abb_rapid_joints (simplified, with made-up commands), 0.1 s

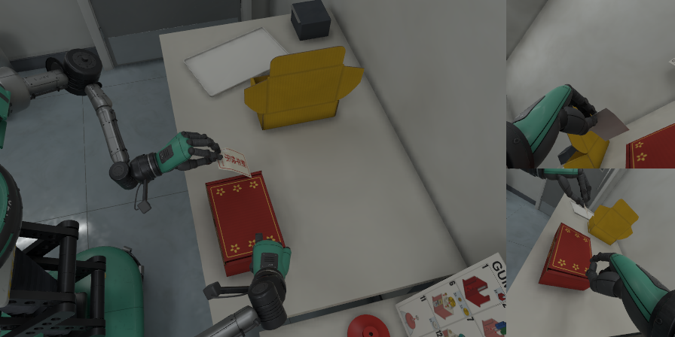R joints 91 39 -84 60 126 -63 -65, 636 -159 917, 4 17 -99, 26 95 17, 0, tips 32 78 95, 28 110 121, 5 40 64, -9 38 59, -22 37 55. L joints 70 45 -90 121 141 86 -82, 570 108 978, 89 11 -45, -45 -6 -89, 0, tips 15 -41 124, 21 -51 126, 4 -52 125, -13 -48 120, -27 -49 109. Torso joints 219. Base. Camera 556 -491 1842, 9 53 -84, 98 -18 0
T_ROB_R: MoveAbsJ [91.2,39.1,-83.9,59.8,125.8,-63.3,-65.0], v10, fine, tool0;
T_ROB_R: g_MoveTo 0.0;
T_ROB_R: Set_thumb [32.5,77.8,94.7];
T_ROB_R: Set_index [28.4,110.0,121.4];
T_ROB_R: Set_middle [5.4,40.5,63.7];
T_ROB_R: Set_ring [-9.5,38.0,59.0];
T_ROB_R: Set_little [-22.0,37.4,54.6];
T_ROB_L: MoveAbsJ [69.8,44.8,-89.8,120.7,140.9,86.2,-82.3], v10, fine, tool0;
T_ROB_L: g_MoveTo 0.0;
T_ROB_L: Set_thumb [15.0,-41.0,123.5];
T_ROB_L: Set_index [20.8,-51.0,125.6];
T_ROB_L: Set_middle [3.6,-52.3,124.8];
T_ROB_L: Set_ring [-12.5,-47.9,120.2];
T_ROB_L: Set_little [-27.4,-49.1,109.2];
Set_torso [219.3];
Set_base [0.0,0.0,0.0];

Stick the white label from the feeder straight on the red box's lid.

T_ROB_R: MoveAbsJ [91.2,39.1,-83.9,59.9,125.8,-63.3,-65.0], v10, fine, tool0;
T_ROB_R: Set_thumb [32.5,77.7,94.7];
T_ROB_R: Set_index [28.4,109.8,121.4];
T_ROB_R: Set_middle [5.4,40.5,63.6];
T_ROB_R: Set_ring [-9.5,38.0,58.9];
T_ROB_R: Set_little [-21.4,37.0,54.5];
T_ROB_L: MoveAbsJ [70.0,34.5,-89.9,112.3,141.1,86.7,-83.3], v500, fine, tool0;
T_ROB_L: g_MoveTo 0.1;
T_ROB_L: Set_thumb [17.6,-53.9,118.7];
T_ROB_L: Set_index [20.1,-39.8,121.0];
T_ROB_L: Set_middle [4.3,-47.6,122.4];
T_ROB_L: Set_ring [-12.5,-48.3,120.7];
T_ROB_L: Set_little [-27.2,-49.7,109.1];
Set_base [0.0,0.1,0.0];
